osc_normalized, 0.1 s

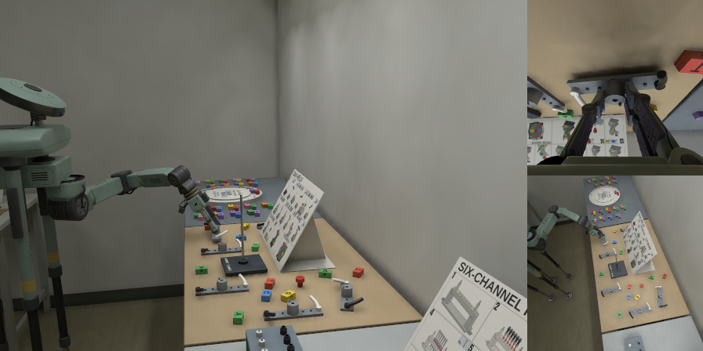R 761 72 901, 53 -5 -85, 10 99 0, 31. Base. Camera 741 -1769 1478, 12 97 -20, 99 -13 -2

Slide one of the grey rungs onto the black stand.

[-0.001, 0.001, 0.063, 0.000, 0.000, 0.000, 0.98, 0.000, 0.000, 0.000]
